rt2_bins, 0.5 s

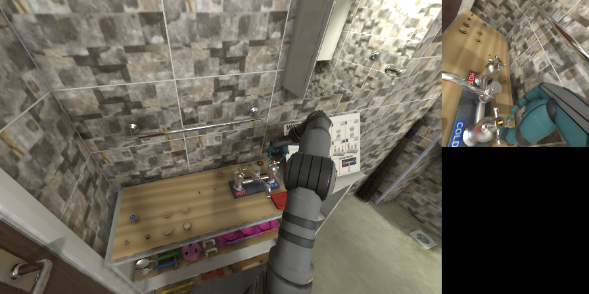R 486 -232 172, 1 -1 -100, 60 80 0, 18, tips 12 18 104, 13 60 105, 6 37 61. Camera 22 135 668, 75 -21 -63, -27 -96 0

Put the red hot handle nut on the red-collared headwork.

0 128 128 128 128 128 128 53 129 108 128 133 149 128 126 157 163
